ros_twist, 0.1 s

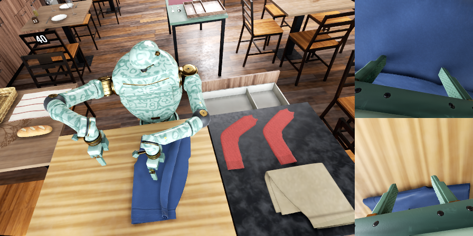R 578 -210 963, 0 0 -100, -100 1 0, 70. L 593 17 827, 1 1 -100, -96 27 0, 110. Base. Camera 1152 144 1780, -68 0 -74, 10 99 -9

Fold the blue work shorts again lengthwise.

right_twist: {linear: {x: 0.000, y: 0.000, z: 0.000}, angular: {x: 0.00, y: 0.00, z: 0.00}}
right_gripper: {position: 0.070}
left_twist: {linear: {x: 0.000, y: 0.000, z: -0.017}, angular: {x: 0.00, y: 0.00, z: 0.00}}
left_gripper: {position: 0.110}
cmd_vel: {linear: {x: 0.000, y: 0.000}, angular: {z: 0.00}}
